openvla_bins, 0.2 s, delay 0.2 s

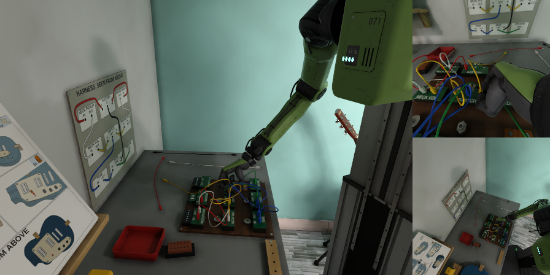R 86 208 1004, -14 97 -21, -96 -8 27, 0, tips 17 35 106, 19 54 109, 6 45 63, -10 43 55. Base. Camera 1412, -2 -92 -38

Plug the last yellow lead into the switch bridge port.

129 130 129 128 129 129 0 128 128 128 128 128 128 128 128 128 128 128 128 128 128 128
